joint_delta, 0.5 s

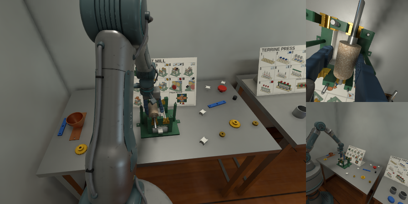R joints 13 29 114 0 37 -13, 512 -106 112, 0 0 -100, -1 100 0, 62. Torso joints 192. Base. Camera -79 -86 713, 74 -6 -67, -10 -100 -2

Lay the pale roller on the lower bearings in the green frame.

R490450474498577510500 B500500500
